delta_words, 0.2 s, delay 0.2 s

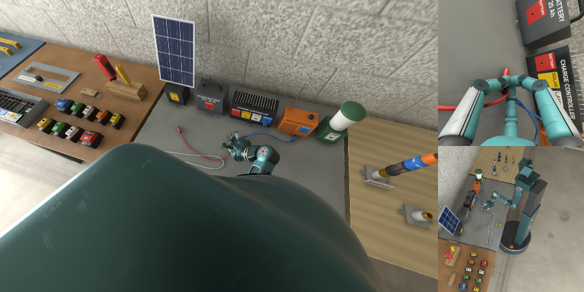R 74 689 380, -20 52 83, 78 -43 46, 0, tips 0 -7 151, 5 3 150, -7 4 151. Base. Head 41 64. Camera 720, 0 90 44, 100 0 0

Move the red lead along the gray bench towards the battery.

R left 1 down 4 near 3 tipaway 0 open 25t500485501i514507502m488507501
